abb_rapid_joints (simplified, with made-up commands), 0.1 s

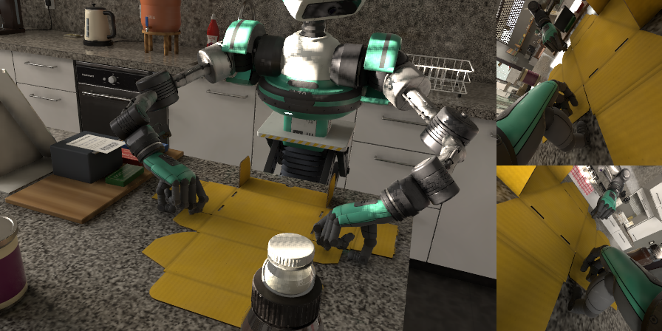R joints 75 34 -62 66 106 -65 -73, 625 -106 0, 21 16 -96, 1 99 17, 18, tips 16 24 106, 17 70 107, 6 44 75, -10 40 66, -22 39 60. L joints 74 40 -55 57 109 -76 -87, 631 221 0, 22 -15 -96, 0 99 -16, 18, tips 16 -24 106, 17 -70 107, 6 -44 75, -10 -40 66, -22 -39 60. Torso joints 228. Base. Camera 1342 289 474, -86 -31 -40, -36 93 5
T_ROB_R: MoveAbsJ [75.3,33.9,-62.4,65.9,105.7,-65.1,-73.3], v10, fine, tool0;
T_ROB_R: g_MoveTo 18.0;
T_ROB_R: Set_thumb [16.3,23.9,105.7];
T_ROB_R: Set_index [17.0,70.2,107.2];
T_ROB_R: Set_middle [6.3,43.6,74.6];
T_ROB_R: Set_ring [-10.0,40.1,66.0];
T_ROB_R: Set_little [-21.6,39.1,59.7];
T_ROB_L: MoveAbsJ [73.9,39.7,-55.4,57.0,108.6,-75.6,-87.0], v10, fine, tool0;
T_ROB_L: g_MoveTo 18.0;
T_ROB_L: Set_thumb [16.2,-23.9,105.7];
T_ROB_L: Set_index [17.1,-70.3,107.2];
T_ROB_L: Set_middle [6.0,-43.6,74.7];
T_ROB_L: Set_ring [-10.1,-40.1,66.3];
T_ROB_L: Set_little [-21.7,-39.2,59.7];
Set_torso [227.8];
Set_base [0.0,0.0,0.0];

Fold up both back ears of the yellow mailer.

T_ROB_R: MoveAbsJ [75.4,32.3,-62.7,65.6,105.0,-64.4,-72.4], v80, fine, tool0;
T_ROB_R: g_MoveTo 18.7;
T_ROB_R: Set_thumb [17.3,24.1,106.5];
T_ROB_R: Set_index [17.0,70.3,107.2];
T_ROB_R: Set_middle [6.3,43.8,74.8];
T_ROB_R: Set_ring [-10.0,40.2,66.8];
T_ROB_R: Set_little [-21.2,38.3,59.7];
T_ROB_L: MoveAbsJ [73.7,38.8,-55.5,57.8,108.0,-74.7,-85.6], v80, fine, tool0;
T_ROB_L: g_MoveTo 18.1;
T_ROB_L: Set_thumb [17.4,-23.6,106.2];
T_ROB_L: Set_index [17.0,-70.3,107.2];
T_ROB_L: Set_middle [6.0,-43.6,74.8];
T_ROB_L: Set_ring [-10.1,-40.9,66.1];
T_ROB_L: Set_little [-21.5,-39.2,59.6];
Set_base [-0.1,0.0,0.0];
